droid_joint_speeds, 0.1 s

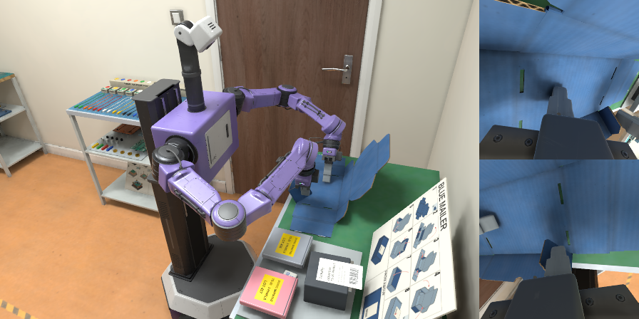R joints 76 29 106 104 -62 -105 103, 454 -3 839, -1 26 -97, 6 -96 -26, 0. L joints 70 59 103 104 -56 -76 64, 502 151 796, 4 -54 -84, 5 -84 54, 0. Torso joints 623. Base. Camera 674 -981 1641, -36 75 -55, 92 39 -7

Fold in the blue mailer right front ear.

[0.19, 0.16, 0.17, 0.02, 0.36, -0.11, -0.02, 1.00, 0.00, 0.00, 0.00, 0.00, 0.01, 0.00, 0.00, 1.00, -0.002, 0.000, 0.000, 0.00]
